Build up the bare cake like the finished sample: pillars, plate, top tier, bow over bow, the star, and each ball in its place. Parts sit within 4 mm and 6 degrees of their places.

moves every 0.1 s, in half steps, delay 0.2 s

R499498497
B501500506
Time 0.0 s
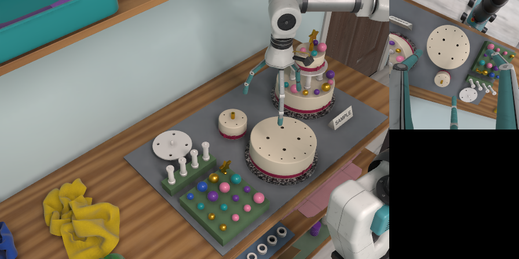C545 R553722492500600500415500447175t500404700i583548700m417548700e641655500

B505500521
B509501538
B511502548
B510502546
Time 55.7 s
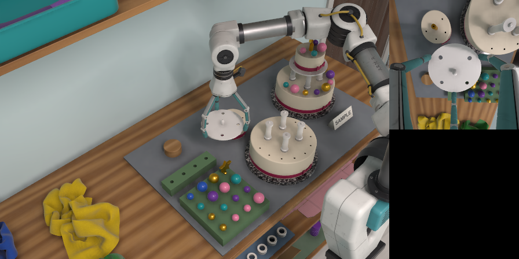C545 R519748498499600500521501402134t500428700i564538700m436537700e607671513

R640462485e632492506
R642474486
R638484489
R626494490
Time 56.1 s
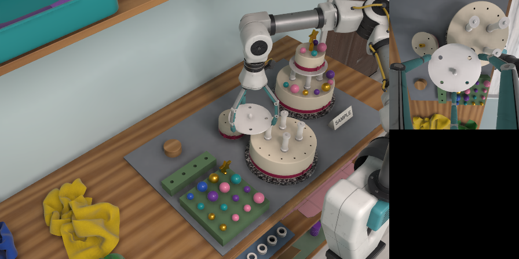C545 R541742496499600500521500402134t500428700i565537700m436537700e629669515

R610500492
R581506494
R557510495
R533508497
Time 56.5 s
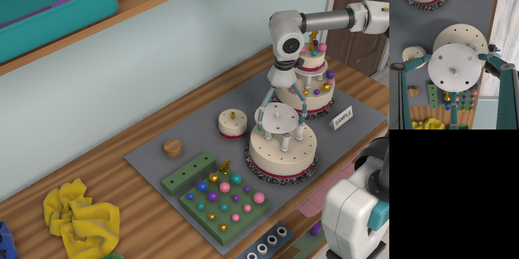C545 R560742495499600500521500402134t500428700i565537700m436537700e647672514

hold
R505500496
hold
hold
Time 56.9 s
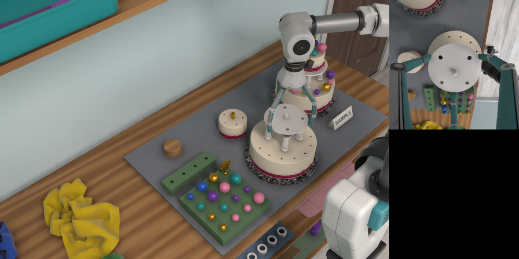C545 R564743495500600500521500402134t500428700i565537700m436537700e651674514

R499508497
R499516497500502500500
R499520497
R499518497
R499512497
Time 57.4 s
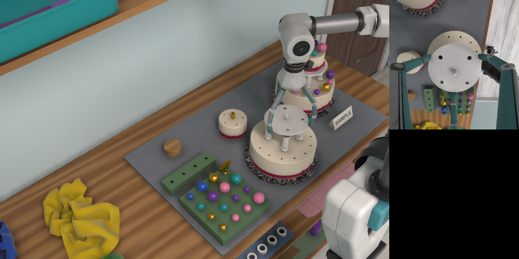C545 R564745495500600500520500402134t500428700i565537700m436537700e650675514

R499510497
hold
hold
hold
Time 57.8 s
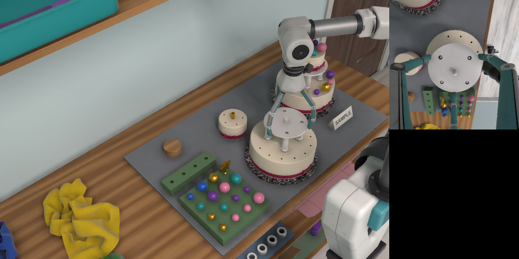C545 R564747495500600500520500402134t500428700i565537700m436537700e650676514

hold
Rt500504500i495497501m505497501
Rt500501500i500500501m500500501
Rt500499500i501500500m499500500
Rt500498500i501501500m499501500
Rt500498501i502501500m498501500
Rt500497500i502501500m498501500
Rt500494500i504502500m496502500
Rt500494500i502501500
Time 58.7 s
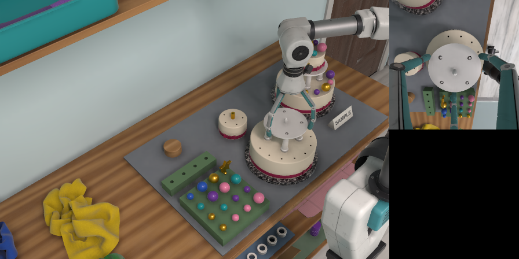C545 R564748495500600500520500402141t500425700i568539700m433539700e650676514

Rt500496500
Rm499501499
Ri501500499
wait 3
R500486496
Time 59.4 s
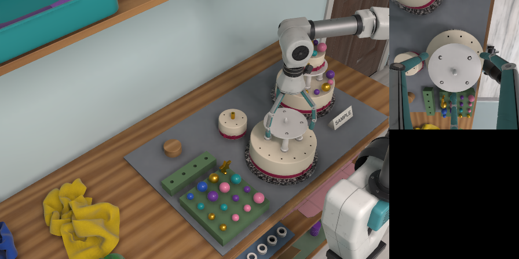C545 R564748495500600500520500402150t500419700i571540699m430541699e650676514

R499474497e506488494
R493464503
R485462512t500501499i498499500m501499500
R469468528500502500500t500504500i493496501m506496501
R452474543t500501500i498499500m502499500
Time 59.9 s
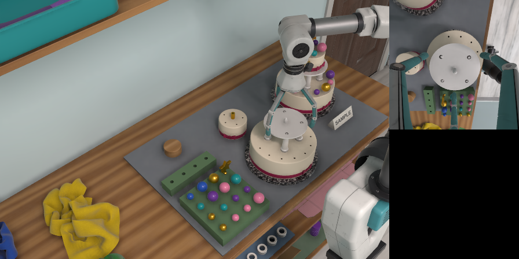C545 R564744495500600500520500402150t500419700i571540699m430541699e650673514

R434480563500504500500t500503501i497499501m503498501
R418486576501506498500t500513501i485492502m515492502
R406498588503506499500t500501500i498499500m501499500e421496510
R400512591502506501500t500502499i499499499m501499499e410498508
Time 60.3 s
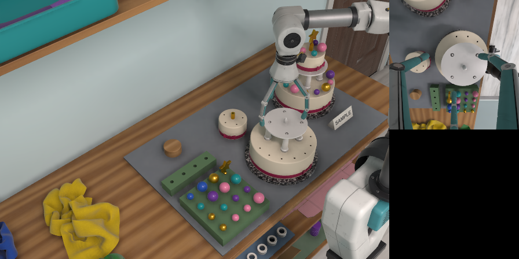C545 R556740503500600499519499402140t500423700i566538700m434538700e642672515

R399534588502506501500t500502499i501501498m499500498
R402554583502506501500t500503499i498499499m502499499
R408576573502506501500t500505500i497498500m504498500
R417588562503506502500t500508501i490494501m510494501
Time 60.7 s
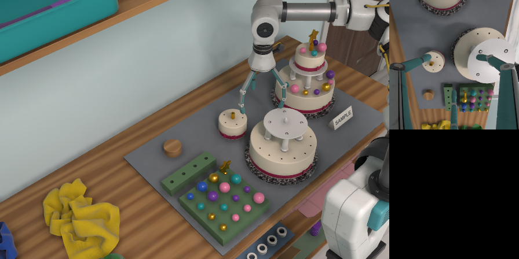C545 R540743518501600499515499401127t500430699i560535699m440534700e627672516

R434592546t500517500i479488500m521488500
R450586532t500503500i497498500m503498500
R470572519t500494499i508505499m492505499
R483554508t500491500
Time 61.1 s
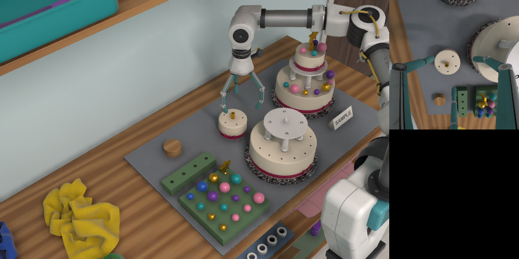C545 R528757528500600499512499401095t500443700i545526700m455526700e615679517

R492532502
Ri502501500m498501500
R499504497500500500500
hold
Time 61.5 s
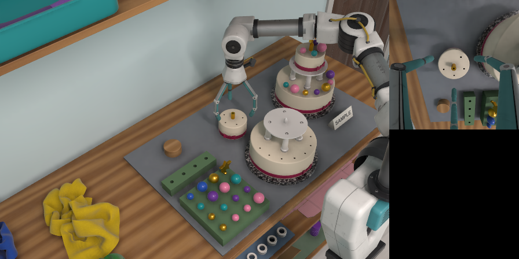C545 R524766530500600500512500401119t500434700i557533699m443533699e612683518

hold
hold
R499508497
R499522497
R500538496
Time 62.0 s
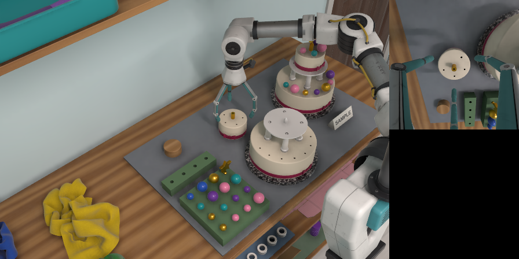C545 R524766530500600500512500401120t500434700i557533699m442533699e612683518

R500548496
R500550496
R501548498
R499540497e499516502
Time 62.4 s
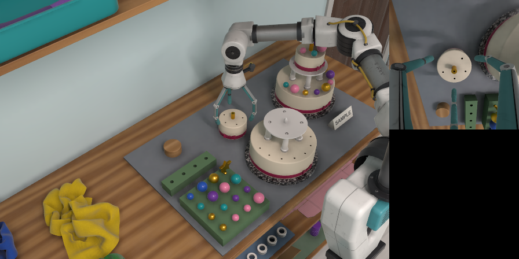C545 R524772530500600500512500401120t500434700i557533699m442533699e612686519

R499532497
hold
R499506497
hold
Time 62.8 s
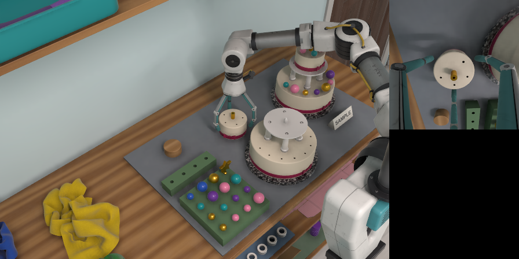C545 R524779530500600500512500401120t500434700i557533699m442533699e611688519

Rt500503500i497498500m503499500
Rt500505500i495497500m505497500
hold
Rt500505500i495497500m505497500
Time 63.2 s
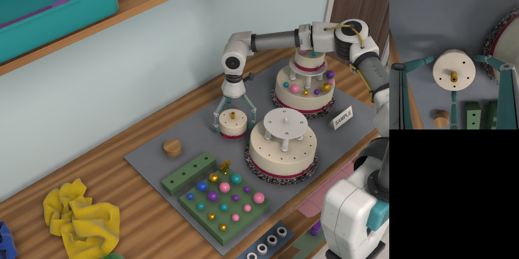C545 R524780530500600500512500401114t500437700i555532699m445532699e611688519

Rt500505500i495497500m505497500
Rt500505500i495497500m505497500
Rt500505500i495497500m505497500
Rt500501500i499499500m502499500
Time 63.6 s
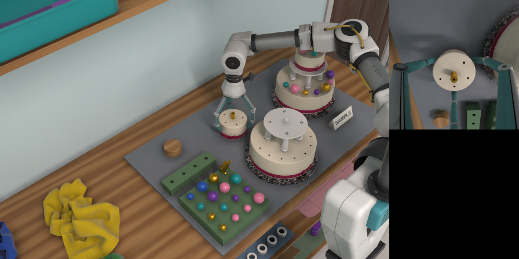C545 R524780530500600500512500401101t500443700i549529699m451528699e611688519

Rt500505500i493496500m507496500
Rt500510500i487492500m513493500
Rt500511499i486492499m514492499
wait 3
R500484496
R500470496
R504446493
R508426491500496500500
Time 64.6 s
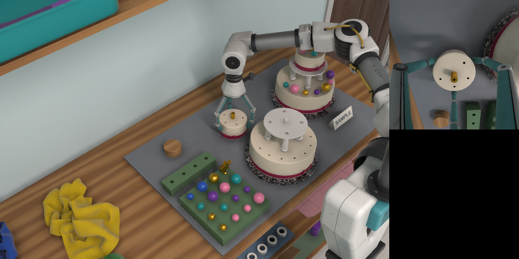C545 R525779530500600500512500401099t500444699i548528699m452528699e611688519

R518404483500490500500
R526390473500482500500
R535382465500472500500
R542380462500462500500
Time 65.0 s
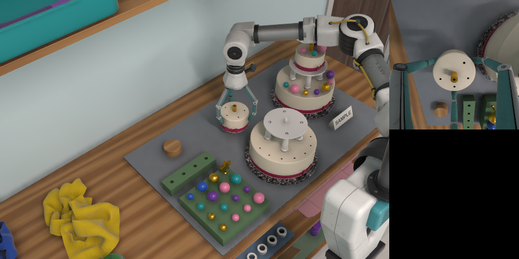C545 R527766528500600500516500401099t500444699i548528699m452528699e615682518

R545384457500454500500e550452491
R548390457500452500500
R550398453500450500500
R554410451501450498500
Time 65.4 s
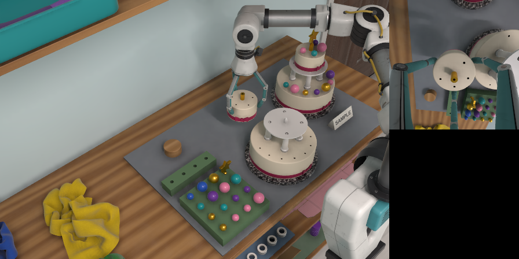C545 R533748522499600500538500408099t500444699i548528699m452528699e623674517

R557424446501450498500
R561434443499450497500
R564448438498450499500
R567460436498450499500
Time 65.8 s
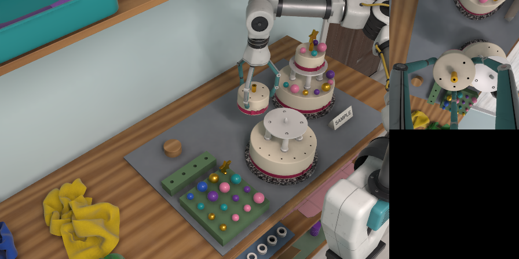C545 R542735514499600500562501421099t500444699i548528699m452528699e631670515

R571470433500450500500
R573478430500452500500e564504492
R571484431500458500500e565504490
R566488435499466497500
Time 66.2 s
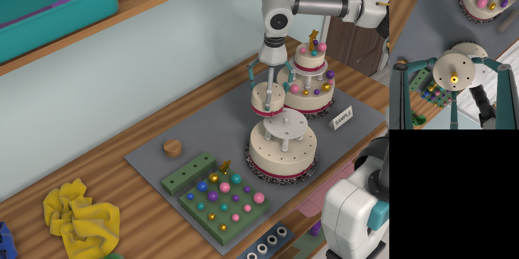C545 R553730504499600500581501441099t500444699i548528699m452528699e641670514

R554496446499478497500
R538502460
R523504474
R511502486500498500500
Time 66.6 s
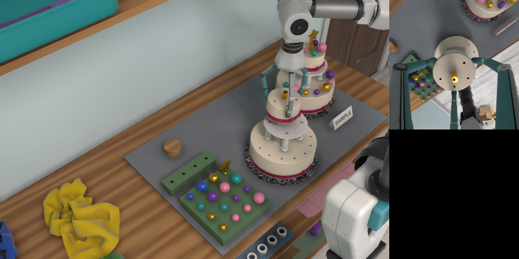C545 R563729496500600500589500454099t500444699i548528699m452528699e648671513

hold
Rt500509500i487491499
R499498497498500499500
hold
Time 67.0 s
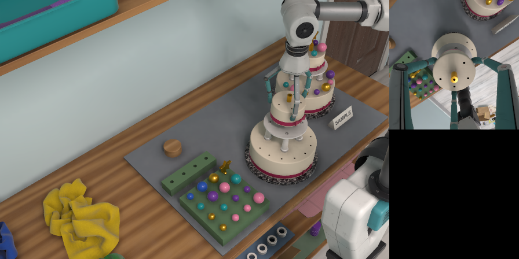C545 R564729494500600500589500455099t500444699i548528699m452528699e649671513

hold
hold
R500506496
R500516496502498501500
